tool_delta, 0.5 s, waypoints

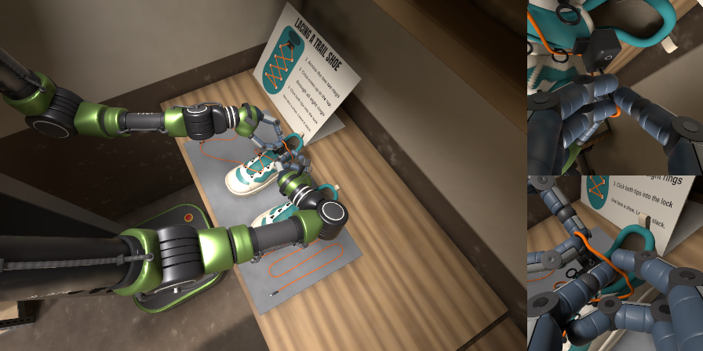R 81 636 350, -1 40 92, 98 19 -7, 0, tips 0 -8 145, 12 6 145, -12 -21 98. L 47 623 394, 79 57 -22, 51 -43 74, 0, tips 0 8 145, 12 -6 145, -12 -6 144. Base. Camera 800, 0 91 41, 100 0 0

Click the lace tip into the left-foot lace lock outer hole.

R502496501t500500500i500498499m500499500 L501499500500500500501t500500500i500500500m500501500 B500500500
